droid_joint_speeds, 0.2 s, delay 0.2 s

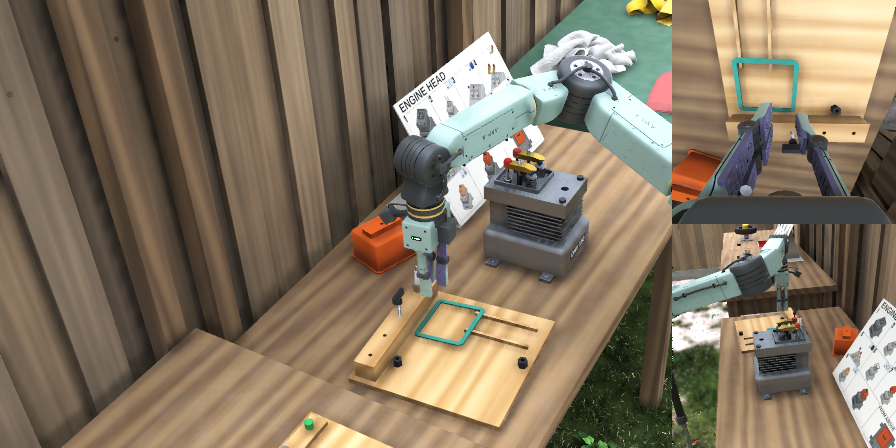R joints 5 108 -86 103 -71 90 70, 551 366 133, 0 -1 -100, -47 88 0, 27. Torso joints 618. Base. Camera -441 1065 1088, 73 -39 -56, -53 -84 -11

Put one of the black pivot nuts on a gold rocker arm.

[-0.48, -0.13, -0.21, -0.35, -0.13, -0.10, 0.06, 0.78, 0.000, 0.000, 0.000, 0.00]
